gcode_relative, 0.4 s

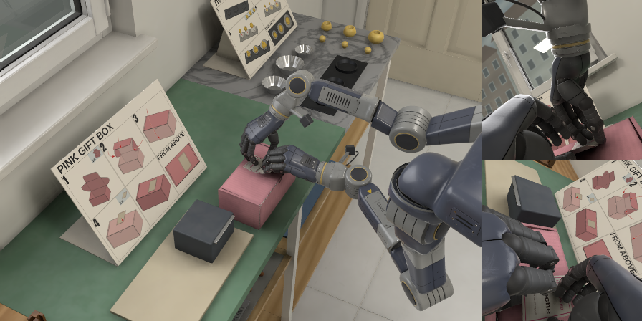R 614 130 107, -1 -3 -100, 32 95 -3, 26, tips 15 26 124, 21 66 125, 4 67 124, -13 68 121, -27 71 109. L 563 135 123, 73 30 -62, -51 -37 -78, 16, tips 15 -30 124, 21 -62 125, 4 -61 125, -13 -62 121, -28 -64 109. Camera -306 964 1212, 57 -47 -67, -64 -77 0

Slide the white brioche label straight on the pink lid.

T1 G91 G1 X0.3 Y0.0 Z-0.3 A0.0 B0.0 C0.0 S28.2
T1 M100 (index) 0.0 1.5 0.7
T1 M100 (middle) 0.1 1.3 1.3
T2 G91 G1 X-4.8 Y-2.0 Z-0.5 A0.0 B0.0 C0.0 S15.7
